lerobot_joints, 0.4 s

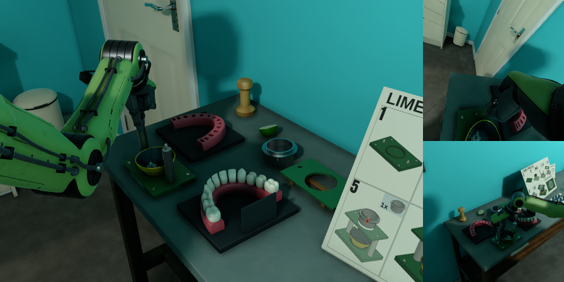R joints 41 -6 67 -71 -8, 690 -90 106, -1 -1 -100, 98 17 -1, 6, tips 15 31 125, 15 61 126, 6 44 63, -10 42 56. Torso joints 759. Base. Camera -161 -483 589, 83 22 -51, 22 -97 -7
{"j1.pos": 40.6, "j2.pos": -5.7, "j3.pos": 66.7, "j4.pos": -71.1, "j5.pos": -7.7, "grip.pos": 6, "thumb_x.pos": 15.0, "thumb_y.pos": 31.3, "thumb_z.pos": 124.6, "index_x.pos": 15.4, "index_y.pos": 60.6, "index_z.pos": 125.8, "middle_x.pos": 6.5, "middle_y.pos": 44.2, "middle_z.pos": 62.7, "ring_x.pos": -10.0, "ring_y.pos": 42.4, "ring_z.pos": 56.1, "t1.pos": 759.4, "forward.pos": 0.0, "left.pos": 0.0, "turn_left.pos": 0.0}

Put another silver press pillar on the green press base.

{"j1.pos": 40.3, "j2.pos": -5.8, "j3.pos": 66.4, "j4.pos": -70.3, "j5.pos": -7.3, "grip.pos": 0, "thumb_x.pos": 16.1, "thumb_y.pos": 46.7, "thumb_z.pos": 119.5, "index_x.pos": 17.8, "index_y.pos": 45.5, "index_z.pos": 120.8, "middle_x.pos": 6.3, "middle_y.pos": 44.2, "middle_z.pos": 63.4, "ring_x.pos": -9.9, "ring_y.pos": 41.6, "ring_z.pos": 56.7, "t1.pos": 759.4, "forward.pos": 0.0, "left.pos": 0.0, "turn_left.pos": 0.0}
